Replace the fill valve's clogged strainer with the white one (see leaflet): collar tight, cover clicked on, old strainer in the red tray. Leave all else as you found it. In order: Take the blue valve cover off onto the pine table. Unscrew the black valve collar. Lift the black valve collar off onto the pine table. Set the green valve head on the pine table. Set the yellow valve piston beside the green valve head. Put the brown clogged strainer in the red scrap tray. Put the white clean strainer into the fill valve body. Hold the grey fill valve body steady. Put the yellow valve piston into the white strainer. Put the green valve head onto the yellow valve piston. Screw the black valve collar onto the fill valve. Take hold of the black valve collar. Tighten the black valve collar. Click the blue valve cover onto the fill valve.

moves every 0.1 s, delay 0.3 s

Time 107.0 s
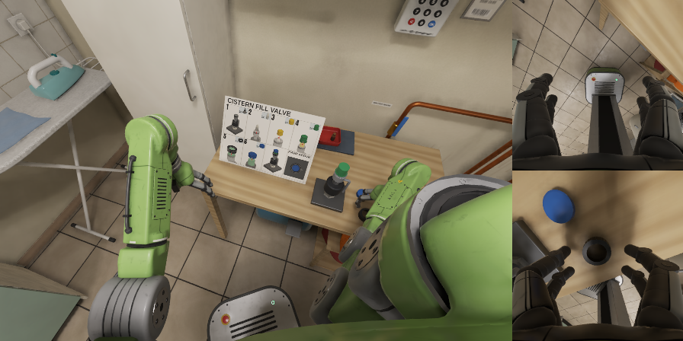C556 R611697334499600499572500430078t519454646i518547646m482547646r482454646e560628277 L447643325500600500596500528126t518574647i518426647m482426647r482574647e446608253

hold
hold
hold
hold
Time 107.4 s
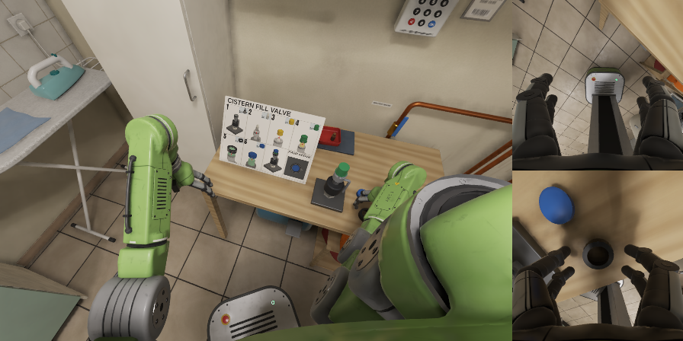C556 R611699335500600500572500430078t519454646i518547646m482547646r482454646e560629277 L447643325500600500596500528126t518574647i518426647m482426647r482574647e447608253

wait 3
R498505498t500507500i500493500m500494500r500506500
R498510497t500512500i500488500m500488500r500512500
R499512497t500513500i500487500m500488500r500512500
R500511497t500512500i500488500m500488500r500512500
R500508498t500510500i500488500m500488500r500511500
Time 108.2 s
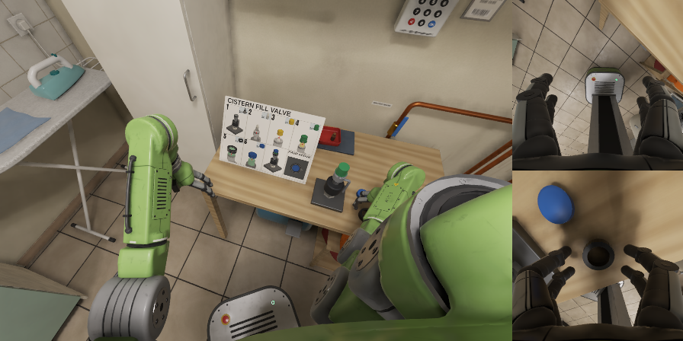C556 R610701334500600500572500430067t519459646i518542646m482542646r482458646e560630277 L447643325500600500596500528126t518574647i518426647m482426647r482574647e447608253

R499505499t500508499i500487498m500486498r500514498
R499502499t500500501i500499500m500499500r500501500
Rt500506499i500491498m500490498r500509498
Rt500520494i500472491m500472490r500528490
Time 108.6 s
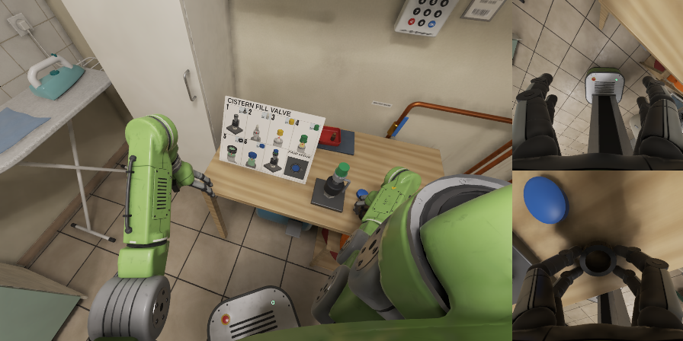C556 R610705334500600500572500430043t519471646i518530646m482530647r482470646e560630277 L447643325500600500596500528126t518574647i518426647m482426647r482574647e447608253

Rt500532486i500457480m500456479r500544479
R499499499t500530487i500459481m500459480r500541480
R499491499500499500500t499526490i500464484m500463484r500536484
R499480499t499522492i500468487m500467487r500532487
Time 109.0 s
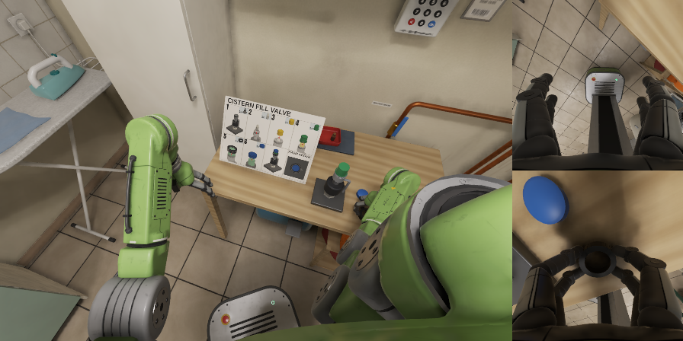C556 R610706334500600500572500430038t519473646i518527646m482527646r482473646e560631277 L447643325500600500596500528126t518574647i518426647m482426647r482574647e447608253

R499465500500498500500t498520493i500471489m500470488r500529489
R497454501500497500500t499518494i500472490m500472490r500528490
R494445504500495500500i500474491m500473490r500526491
R491442505499494500500t499517494m500474491
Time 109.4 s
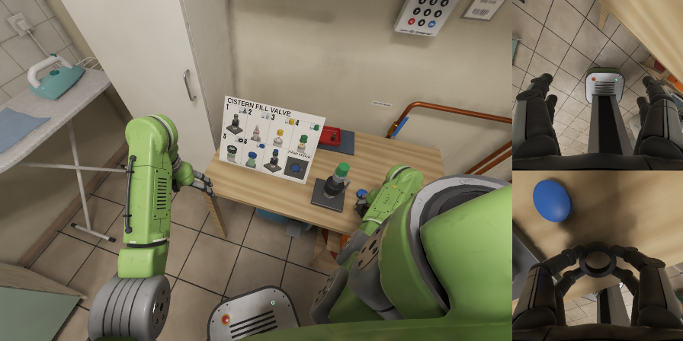C556 R610700333500600500573500431037t520474646i518527646m482527646r482473646e559630276 L447643325500600500596500528126t518574647i518426647m482426647r482574647e446608253

R487442508499494500500i500475491r500525491
R483443512499494501500t499517495i500475492
R478446516500494501500
R472451519500494501500
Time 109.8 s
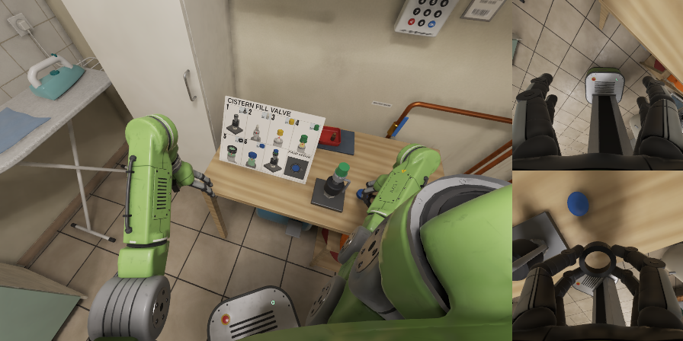C556 R606674336501600500578499438038t519473646i518527646m482527646r482473646e558621276 L447643325500600500596500528126t518574647i518426647m482426647r482574647e447608253

R465457523499494501500i501476492m501475492r501525492
R461464527499494500500
R459476529500494500500t499516495i501477492m501476492r501524492
R459489528500495501500i501477492m501476492r501523492
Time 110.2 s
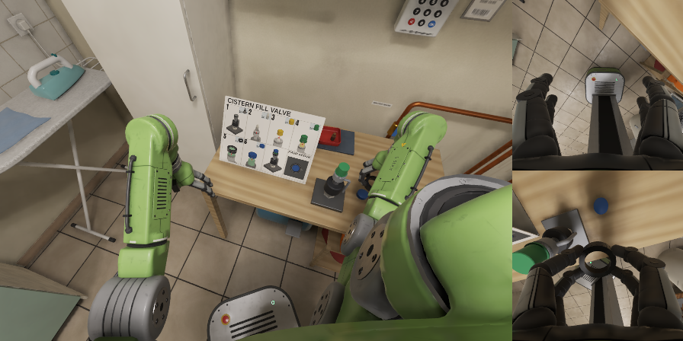C556 R597655343501600501583500444038t519473646i518527646m482527646r482473646e557613279 L447643325500600500596500528126t518574647i518426647m482426647r482574647e447608253

R468501520500497501500i501477493r501523493
R480507512i501477493m501477493r501523493
R491506505
hold
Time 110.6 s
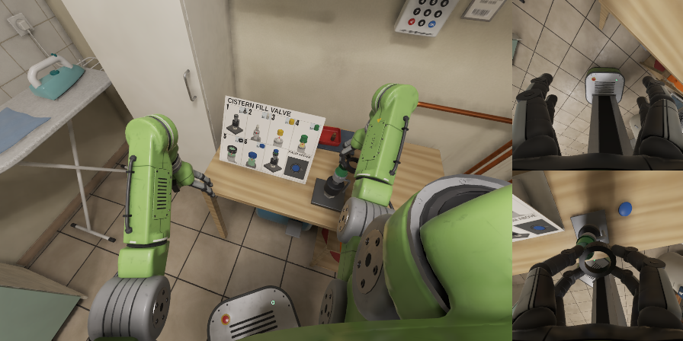C556 R579648357501600500587499451038t519473646i518527646m482527646r482473646e553607287 L447643325500600500596500528126t518574647i518426647m482426647r482574647e447608253

hold
hold
R500502499500499500500i501478493m501477493r501522493
R500505499
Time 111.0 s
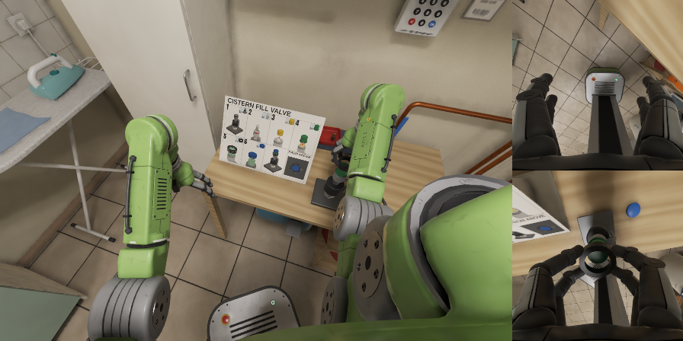C556 R577649358500600500587499451038t519473646i518527646m482527646r482473646e553608288 L447643325500600500596500528126t518574647i518426647m482426647r482574647e447608253

R499506498
R499506498
R500507499500496500500i501478493m501477493r501522493
R500509499501490500500i501478493m501477493r501522493
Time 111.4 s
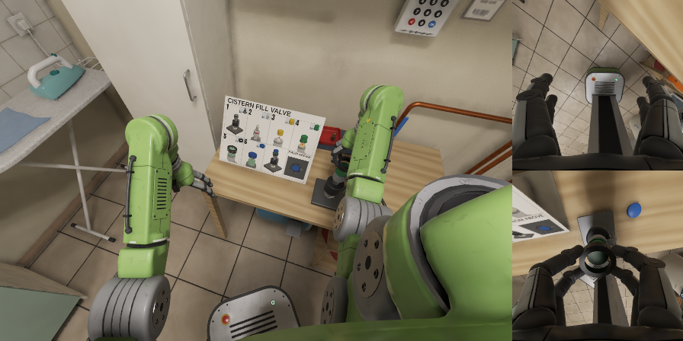C556 R577651358500600500588500452038t519473646i518527646m482527646r482473646e553609288 L447643325500600500596500528126t518574647i518426647m482426647r482574647e447608253

R500512499501483500500i501478493m501477493r501522493
R499514498500478500500i501478493m501477493r501522493
R499515498500477500500i501478493m501477493r501522493
R499514499500479500500i501478493m501477493r501522493
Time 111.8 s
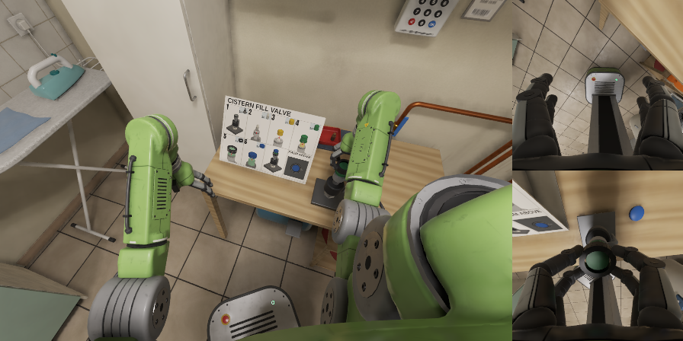C556 R577655358500600500592500461038t519473646i518527646m482527646r482473646e552611288 L447643325500600500596500528126t518574647i518426647m482426647r482574647e447608253

R500511499500487500500i501478493m501477493r501522493
R499507499i502478493m502477493r502522493
R499503499
Rt499514496
